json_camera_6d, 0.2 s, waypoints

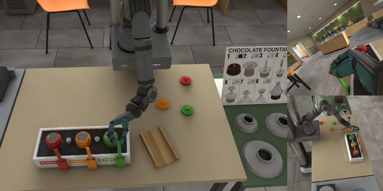R -86 158 876, 3 90 -43, -100 2 -4, 7, tips 11 30 104, 17 49 106, 3 50 105. Base. Camera 962, 2 -64 -77
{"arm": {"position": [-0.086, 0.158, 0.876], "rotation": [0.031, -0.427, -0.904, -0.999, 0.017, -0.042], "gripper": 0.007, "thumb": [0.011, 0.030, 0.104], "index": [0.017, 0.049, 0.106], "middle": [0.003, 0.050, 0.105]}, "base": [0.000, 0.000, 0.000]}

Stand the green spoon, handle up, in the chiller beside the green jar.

{"arm": {"position": [-0.086, 0.174, 0.898], "rotation": [0.035, -0.461, -0.887, -0.999, 0.013, -0.046], "gripper": 0.000, "thumb": [0.013, 0.044, 0.100], "index": [0.017, 0.040, 0.102], "middle": [0.003, 0.045, 0.102]}, "base": [0.000, 0.000, 0.000]}
